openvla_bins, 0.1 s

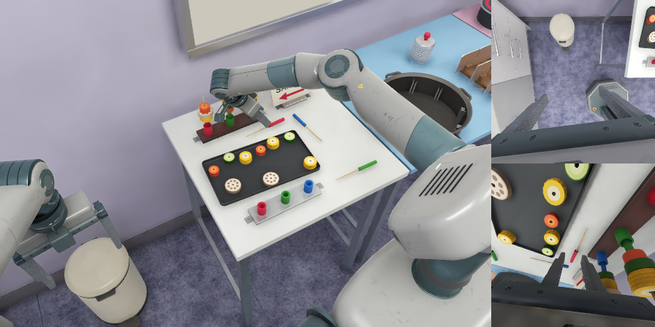R 54 -148 1325, 45 29 84, -64 -56 53, 40. L -319 192 781, 3 63 78, 81 -48 35, 128. Base. Camera 1014, -3 -63 -78

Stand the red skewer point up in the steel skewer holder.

129 129 130 129 128 129 80 128 128 128 128 128 128 255 128 128 128
